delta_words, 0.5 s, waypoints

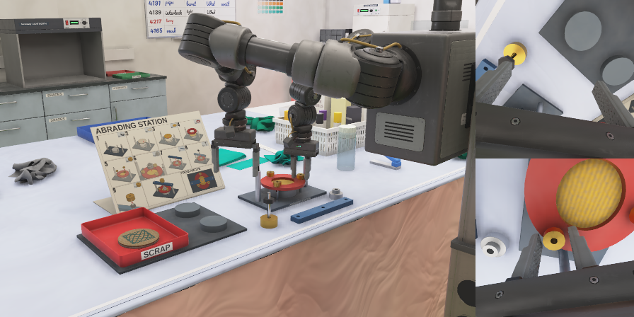R 206 522 1610, -1 100 0, -91 -1 42, 37. L -13 425 1362, 0 100 0, -93 0 37, 110. Base. Camera 596, 0 28 96, 100 2 0

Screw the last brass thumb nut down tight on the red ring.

R right 0 ccw 13 L right 0 B500500500
